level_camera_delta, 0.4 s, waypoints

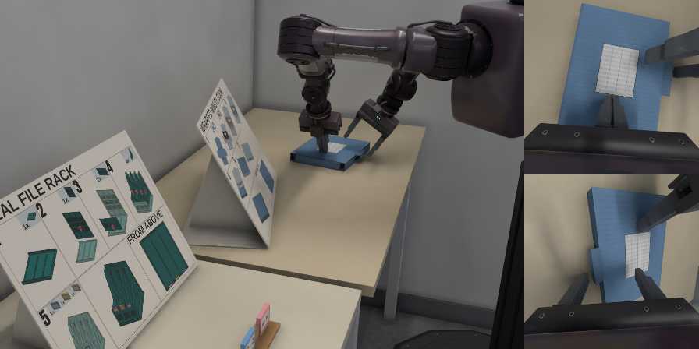R 299 603 1836, -45 86 22, -77 -50 38, 76. L 193 610 1805, 18 91 37, 92 -3 -38, 1. Base. Camera 650, 1 36 93, 100 -3 0

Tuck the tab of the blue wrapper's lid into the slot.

R492487504491501481500 L501504499499500500504 B500500500
